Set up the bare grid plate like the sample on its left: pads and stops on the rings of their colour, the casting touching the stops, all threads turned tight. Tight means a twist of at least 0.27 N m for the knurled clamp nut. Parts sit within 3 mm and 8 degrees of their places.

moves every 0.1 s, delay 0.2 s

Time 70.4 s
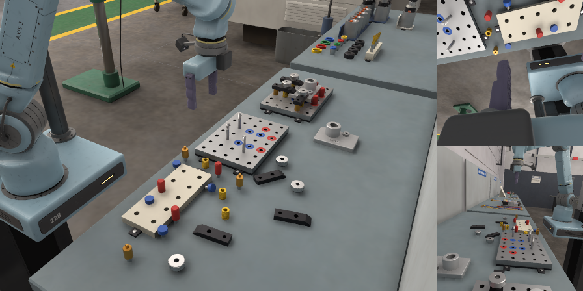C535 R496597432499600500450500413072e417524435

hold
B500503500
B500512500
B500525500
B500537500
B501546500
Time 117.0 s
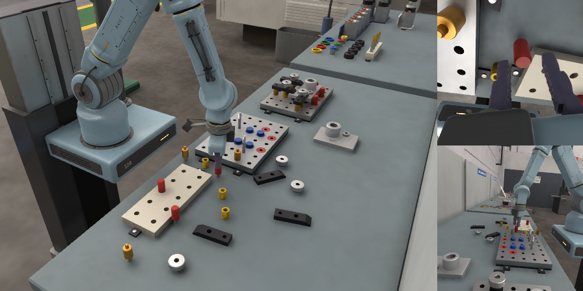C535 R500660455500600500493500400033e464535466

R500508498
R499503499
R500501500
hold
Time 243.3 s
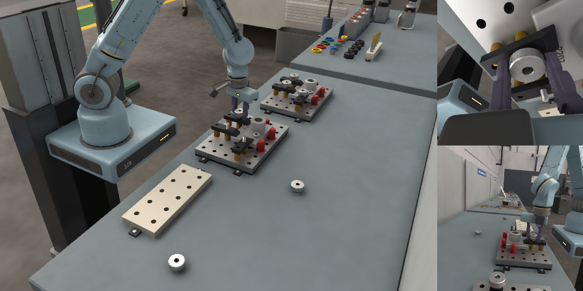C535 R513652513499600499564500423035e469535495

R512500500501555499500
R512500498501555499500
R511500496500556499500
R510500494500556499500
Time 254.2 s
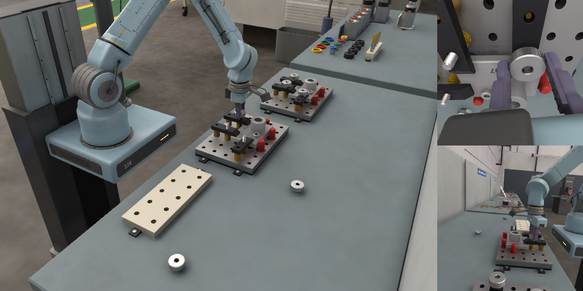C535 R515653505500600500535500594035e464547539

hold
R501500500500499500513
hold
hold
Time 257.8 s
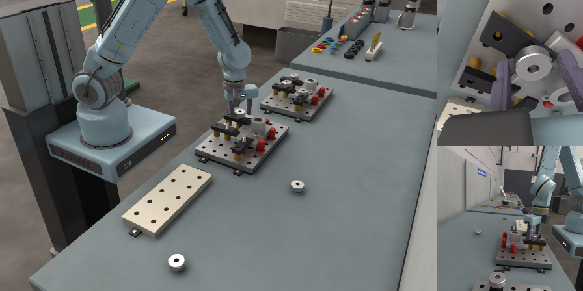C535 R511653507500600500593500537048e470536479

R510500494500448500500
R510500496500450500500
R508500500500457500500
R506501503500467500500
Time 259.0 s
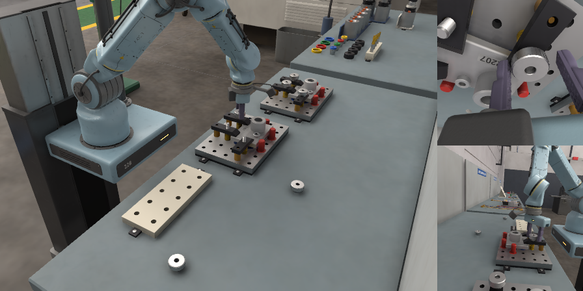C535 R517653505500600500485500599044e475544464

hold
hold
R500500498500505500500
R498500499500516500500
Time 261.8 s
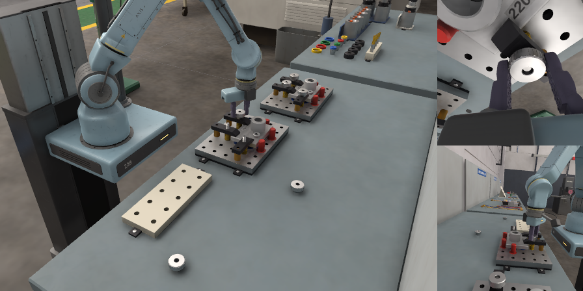C535 R520653511500600500405500468035e469538512

R496502493501555500500
R494502494500557500500
R493503495500558501500
R492503497501557501500
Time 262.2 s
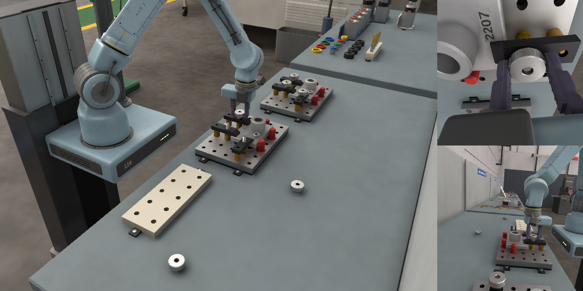C535 R520653508500600500408500540035e468540519

R491502499501558500500
R491502501500557500500
R491502502501555501500
R493502502501544501500
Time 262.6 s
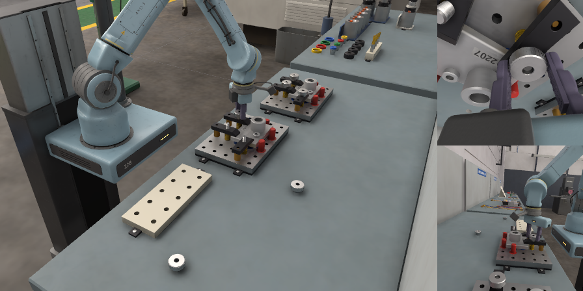C535 R517653505501600500480500598036e467543529

R494502502501532501500
R496502501500517500500
hold
hold
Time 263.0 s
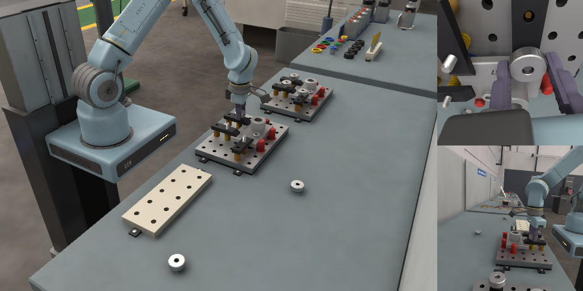C535 R515653505501600500536500593036e465547538

R499501501500501501515
hold
hold
hold
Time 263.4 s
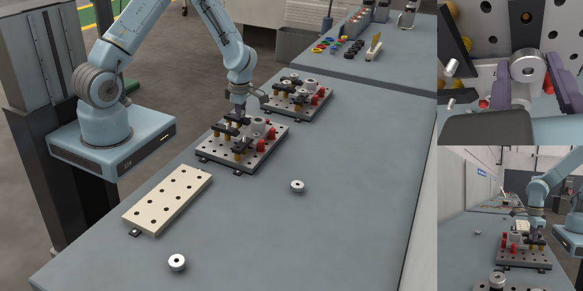C535 R515654505500600500539500592041e465548539

hold
R500495499
R499487497
R501478494501493500500
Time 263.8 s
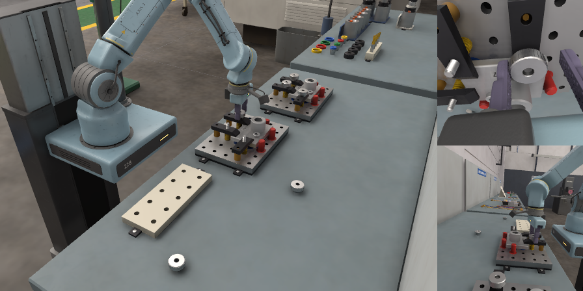C535 R515654505500600500539500592050e465548539

R505474490500483500500
R509480483500471500500
R512493478500461500500
R515502474500455500500
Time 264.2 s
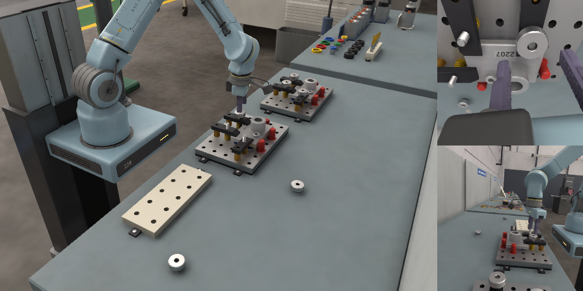C535 R516644502500600500522500598050e462542535

R516503474499453499500
R515503474499453499500
R515503474500453500500
R516503474500452500500
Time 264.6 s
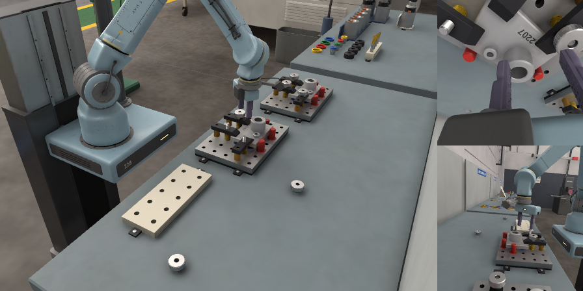C535 R523644491501600500455500589050e467539520

R515503474499453500500
R514503475499453500500
R515504475500453500500
R516504474500453500500
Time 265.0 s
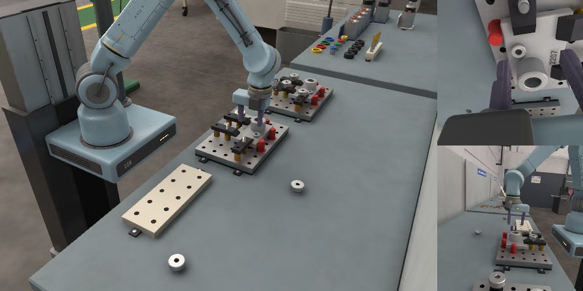C535 R528645481500600500411500546050e473539505

R515503474499453499500
R515503475499453499500
R515503474499453500500
R515503474499453500500
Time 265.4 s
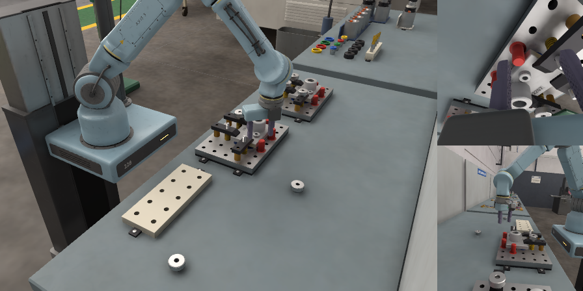C535 R535647470500600500403500476050e478542491

R515503475500453500500
R515503475500453500500
R515504474499453500500
R514504474499453499500
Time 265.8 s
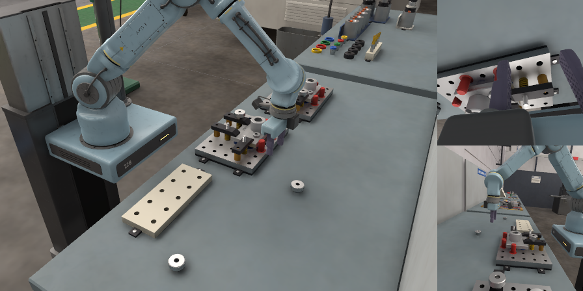C535 R543649457500600501451500413050e481546477

R515504474500453499500
R513512478500461500500
R509526486499473500500
R505533493499484500500
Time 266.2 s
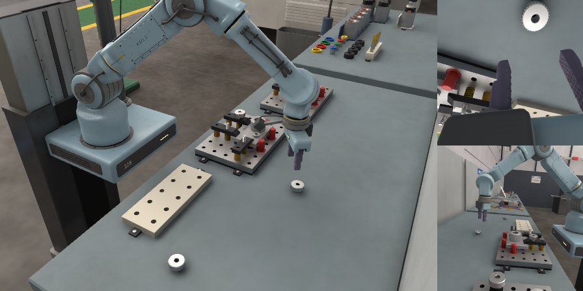C535 R549650447500600500512500401050e483552463

R502530497
R500520500
R500509500
hold
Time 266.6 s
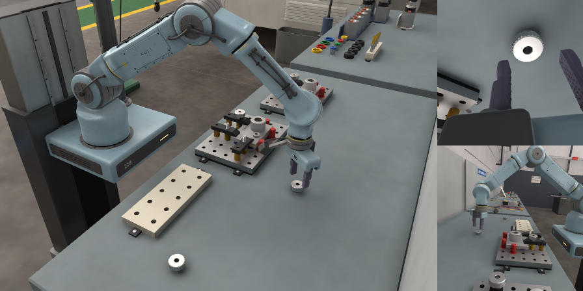C535 R552662443500600500539500408050e488561457

hold
R500500501
R500503501
R500507501501500500500
R501510500
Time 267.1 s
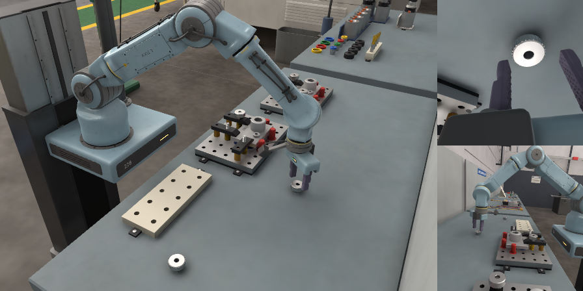C535 R552665443500600500538500407050e489562457

R501511499
R501509499
R500506498
R500503499
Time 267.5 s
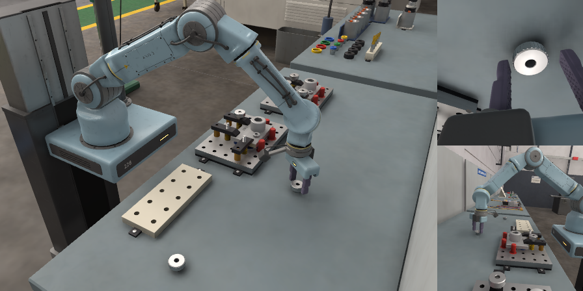C535 R552669443500600501538501408050e490565456

hold
hold
hold
R500500500500500500460
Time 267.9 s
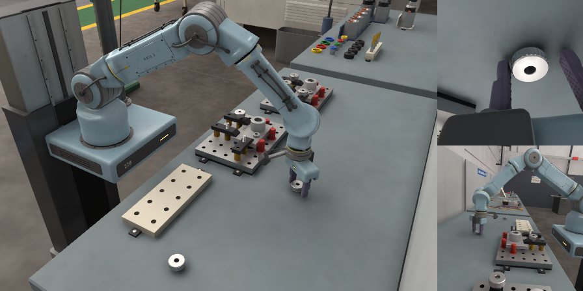C535 R552670443500600501538501408050e491566456

R500500500500500500460
R500500500500500500460
R500500500500500500463
hold
hold
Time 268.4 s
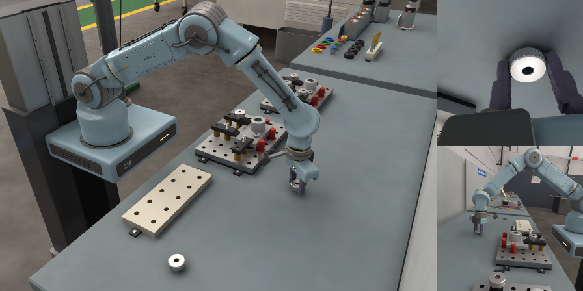C535 R552670443500600501538501408036e491566456

R500492500
R500478500500499500500
R493468505499491499500
R482468513499478500500
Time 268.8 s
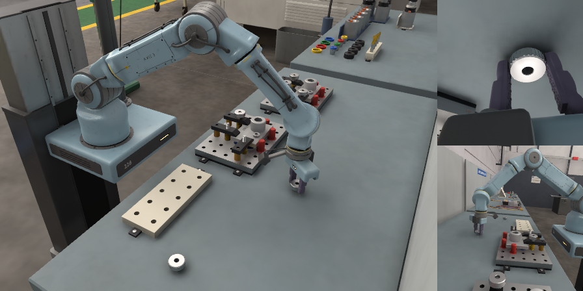C535 R552669443500600501538501407035e491565456

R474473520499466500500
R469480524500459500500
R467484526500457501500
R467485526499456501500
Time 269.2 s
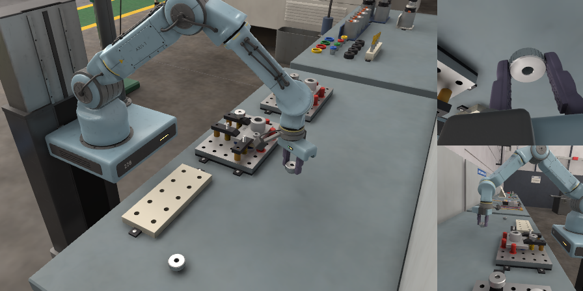C535 R545656448501600500564499423035e482553457

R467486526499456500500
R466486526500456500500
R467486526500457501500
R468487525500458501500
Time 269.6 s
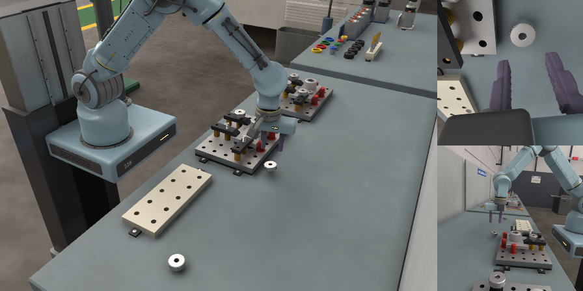C535 R533650458500600499596499472036e470542458

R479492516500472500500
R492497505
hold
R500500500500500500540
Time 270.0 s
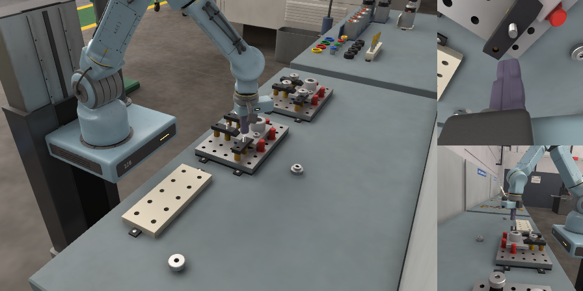C535 R518644469501600499593499537000e460535459

R507503498503503500540
R519509495508508501540
R530515492514513502540
R537518491517516502500
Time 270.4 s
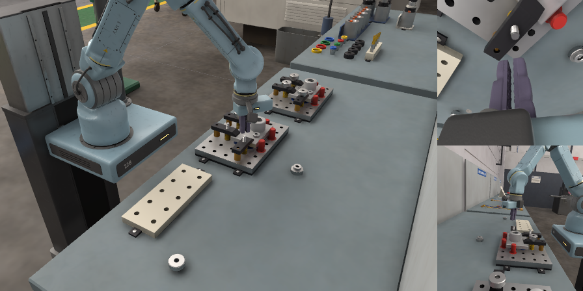C535 R518644469501600501593499536010e461535458

R540518489518518502500
R541518489519518502500
R540518489519517501500
R539519490518517501500
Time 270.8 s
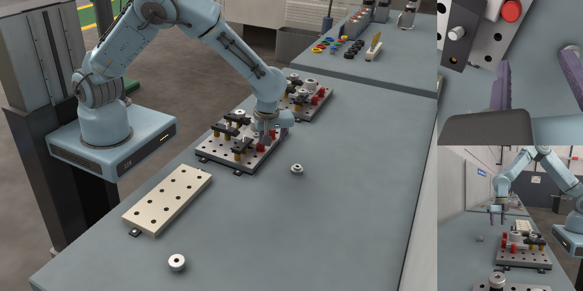C535 R534652465500597524599497513050e470550443

R531519492514514501500
R517519495508508501500
R507514499
R502507500
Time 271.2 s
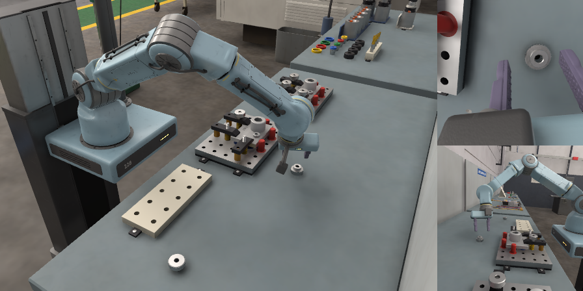C535 R550660461506588547599499489050e478569431

hold
hold
R501501500500501500500
R501504501
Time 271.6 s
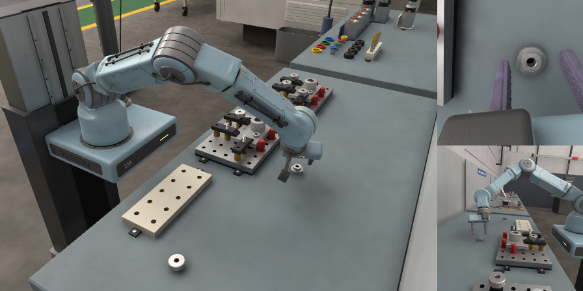C535 R552664461507587549599500486050e480573430

R502509502
R502514502
R502516500
R502512499
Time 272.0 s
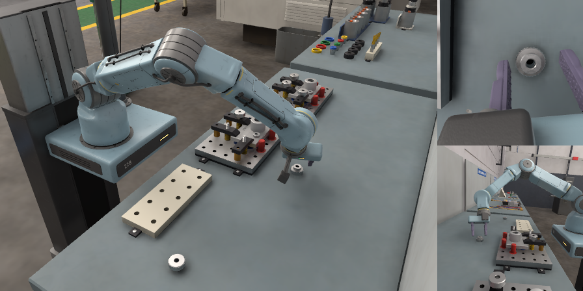C535 R552666461507587549599500485050e480575430

R502507500
R501503500
hold
hold
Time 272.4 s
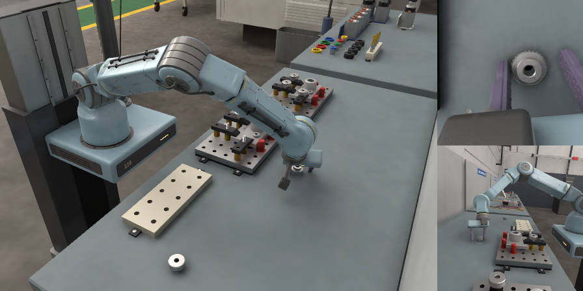C535 R553671461507587549599500485050e482579430

hold
R500500500500500500460
R500500500500500500460
R500500500500500500460
R500500500500500500463
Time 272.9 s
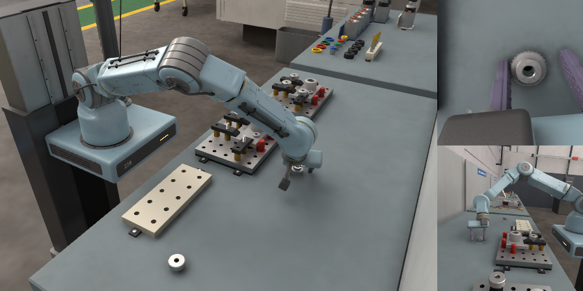C535 R553671461507587549599500485047e482579430

hold
hold
R500493501499500500500
R500481501495500501500
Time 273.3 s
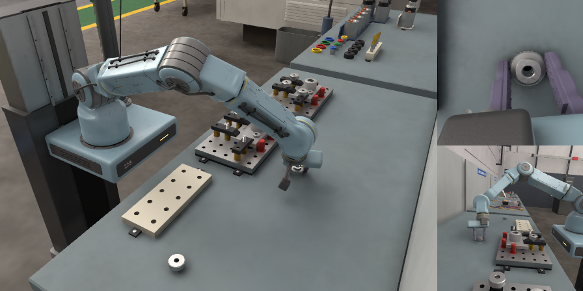C535 R553671461507587549599500485035e482579430

R501478502487500502500
R501488504478500504500
R502497505472500505500
R502500505469500505500
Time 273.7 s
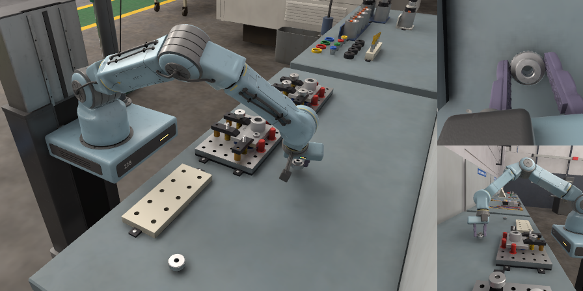C535 R553665461506591541599500485035e483571435

R502501505469500505500
R502501505469500505500
R502500504469499505500
R502500504469499505500
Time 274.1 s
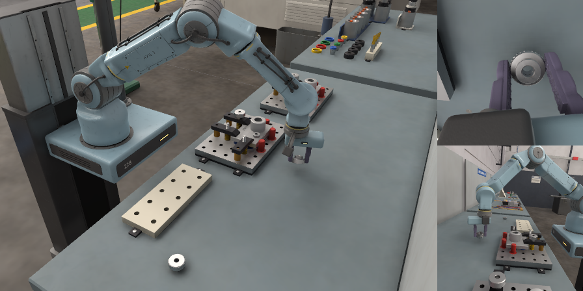C535 R554665463499600498599500485035e490562462

R502500505468500505500
R502499505468500505500
R502499506469500505500
R502500506469500505500
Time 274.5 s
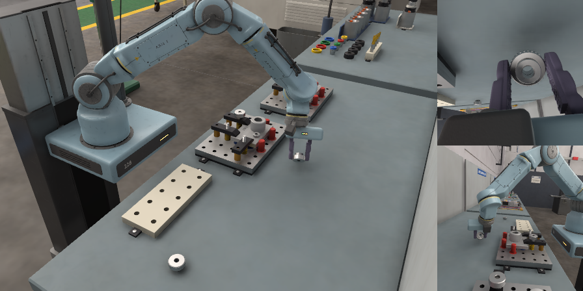C535 R554665465493589454599500485035e497565489

R502503506473500505500
R502509505479500504500
R501509502487500502500
R500505501
